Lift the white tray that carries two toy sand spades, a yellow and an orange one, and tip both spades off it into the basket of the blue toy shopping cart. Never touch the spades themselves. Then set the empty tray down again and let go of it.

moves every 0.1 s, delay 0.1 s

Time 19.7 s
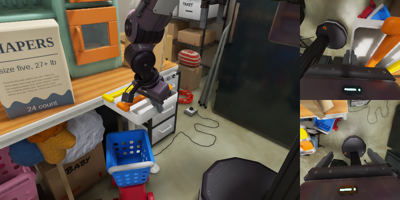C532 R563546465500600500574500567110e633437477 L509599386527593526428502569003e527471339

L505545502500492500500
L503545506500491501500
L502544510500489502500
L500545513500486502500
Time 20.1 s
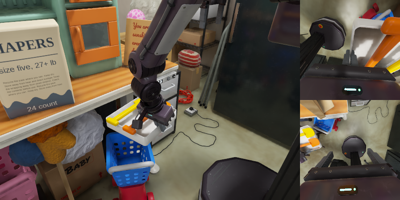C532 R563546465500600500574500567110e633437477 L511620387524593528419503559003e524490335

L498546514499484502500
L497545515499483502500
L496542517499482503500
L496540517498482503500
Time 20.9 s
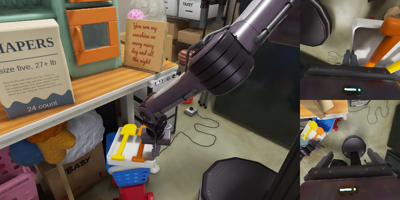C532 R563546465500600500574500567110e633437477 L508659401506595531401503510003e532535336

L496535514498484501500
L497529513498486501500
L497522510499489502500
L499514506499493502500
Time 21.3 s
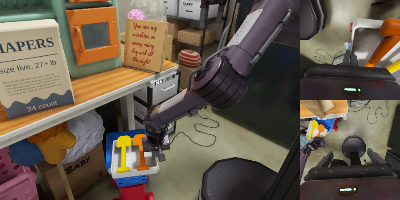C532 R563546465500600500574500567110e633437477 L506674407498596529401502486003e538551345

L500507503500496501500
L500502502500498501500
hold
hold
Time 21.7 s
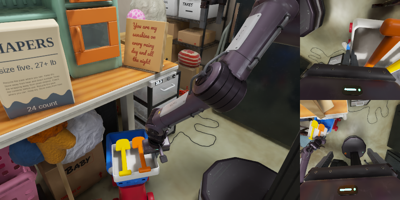C532 R563546465500600500574500567110e633437477 L505678408496596528402502481003e540555349

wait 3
L500499499
hold
L500498500
hold
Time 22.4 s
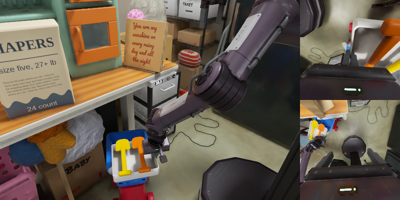C532 R563546465500600500574500567110e633437477 L505678408496596528402502481003e540555349

hold
L500498500497500501500
L500497500495500500500
L500496500492500499500
L499495500488500498500
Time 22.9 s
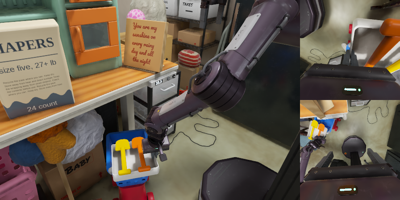C532 R563546465500600500574500567110e633437477 L505677408497597524402501481003e539555350

L499494500486500498500
L499492499484500498500
L500491499484500498500
L499490499484501498500
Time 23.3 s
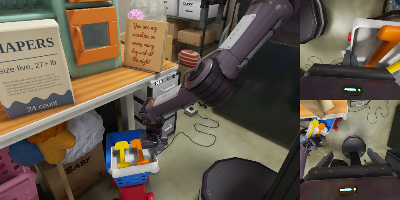C532 R563546465500600500574500567110e633437477 L504676408501600504402502480003e536556358

L500490499484501497500
L500488499484500497500
L500487499485500498500
L501488498487501499500
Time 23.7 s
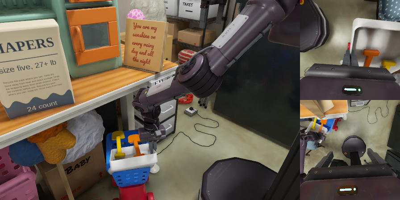C532 R563546465500600500574500567110e633437477 L504672407506598480402502480003e533557371

L502491498490500499500
L501493499494500499500
L501496500497500500500
hold
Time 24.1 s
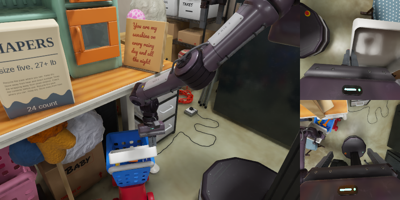C532 R563546465500600500574500567110e633437477 L504668407508594466402501480003e533557380

hold
L501498499500500500500
hold
hold
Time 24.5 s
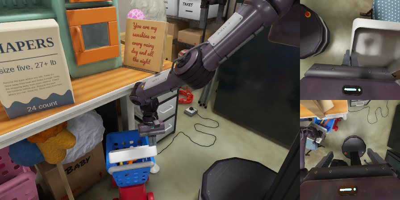C532 R563546465500600500574500567110e633437477 L504668407508593465402502480003e533558381

L501498499502501501500
L501496497505502501500
L502492494509504502500
L502488492513505503500
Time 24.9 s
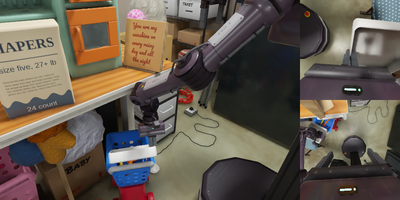C532 R563546465500600500574500567110e633437477 L504667406508594468402502482003e532557377

L503484489518507502500
L504481488522509502500
L506477487523510501500
L506473486523512500500
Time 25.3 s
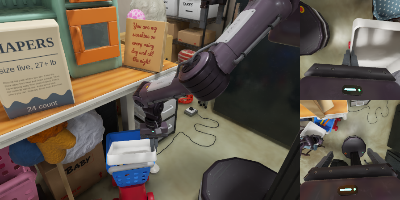C532 R563546465500600500574500567110e633437477 L505661402502600493400502493003e532549351

L506467486520516499500
L507462485517519498500
L507458485513521497500
L507455484510523497500
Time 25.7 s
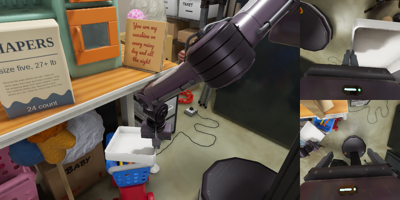C532 R563546465500600500574500567110e633437477 L508648395506597522402502517003e530528333

L506452484507524498500
L506449484506523498500
L504446486504520498500
L502444490503516498500e498440515
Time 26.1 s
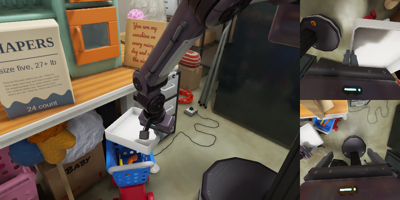C532 R563546465500600500574499567110e633437477 L511627388519594528414502551003e524499333

L499443493502511499500
L496444496501508501500
L492447502501507501500
L485453511501507500500
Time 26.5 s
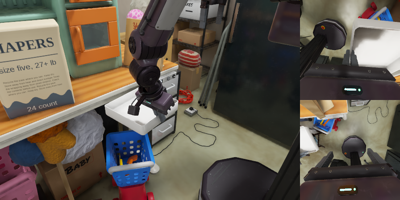C532 R563546465500600500574499567110e633437477 L510603385525593526425501567003e526473339

L475468522501505500500e498492511
L468484533e485510514
L465496538e478520518
L464501539501500501500e476520525
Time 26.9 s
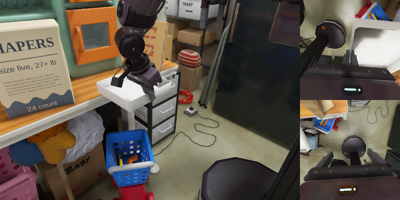C532 R563546465500600500574500567110e633437477 L500588394528593525431501572003e526467344

L465502539
L467502539
L472503534
L476503529
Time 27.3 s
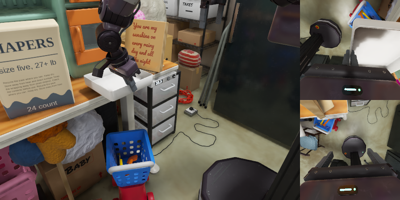C532 R563546465500600500574499567110e633437477 L484590411528593525431501572003e516475358

L480506523
L485509517
L492509510
L497508504
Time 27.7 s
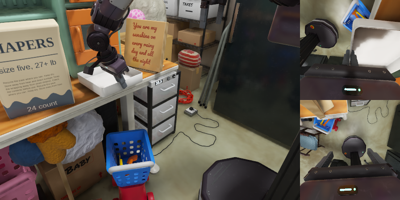C532 R563546465500600500574500567110e633437477 L474594422528593526431501572003e511480370

L500505501
L501502500
L502501499
hold
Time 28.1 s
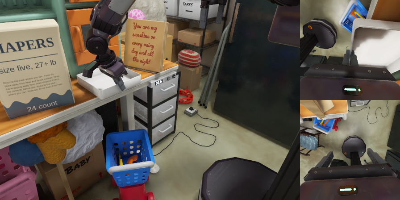C532 R563546465500600500574500567110e633437477 L473597423527593526431500572003e510482371

hold
L501499500500500500500
hold
hold
hold
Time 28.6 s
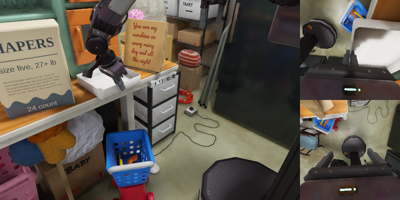C532 R563546465500600500574500567110e633437477 L473597423527593527430500572003e510482371

hold
hold
hold
hold
hold
L502499500500500500531
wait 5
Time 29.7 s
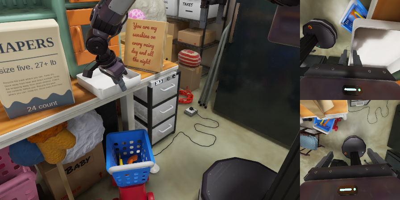C532 R563546465500600500574500567110e633437477 L473597423527593526431500572025e510482371

hold
hold
L501496499
L502493499499500501500
L502486499498500501500
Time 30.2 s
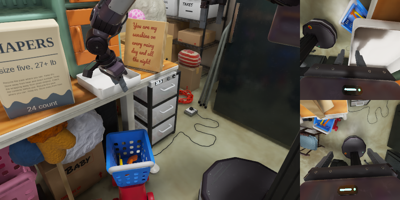C532 R563546465500600500574500567110e633437477 L473596423527593527431500572034e510482371

L502475499497500502500
L504467496497500503500
L508464489497500503500
L513468480496500503500
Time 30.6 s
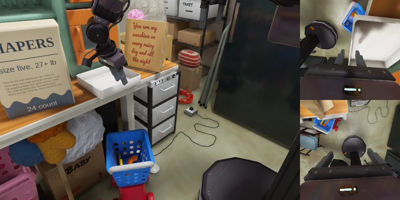C532 R563546465500600500574500567110e633437477 L473587422524594523430500572034e513475369

L518475472496501503500
L520482469496501503500
L519485470496500503500
L515489477497500502500
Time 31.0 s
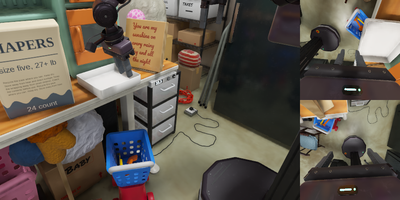C532 R563546465500600500574500567110e633437477 L480576411519596518431500572034e520465358

L510493485498500501500
L506496492499500501500
hold
L502499499
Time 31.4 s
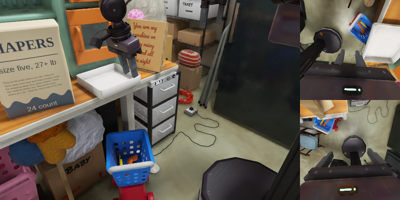C532 R563546465500600500574500567110e633437477 L484572404517597515431500572034e525462352

hold
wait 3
L502498500
hold
hold
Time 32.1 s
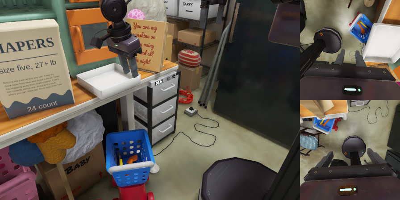C532 R563546465500600500574500567110e633437477 L484572404517597515431501572034e525462352

hold
hold
hold
hold
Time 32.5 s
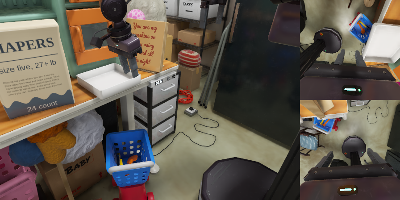C532 R563546465500600500574500567110e633437477 L484572404517597515431501572034e525462352

hold
hold
hold
hold
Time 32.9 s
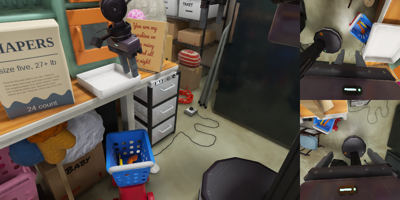C532 R563546465500600500574500567110e633437477 L484572404517597515431501572034e525462352

done
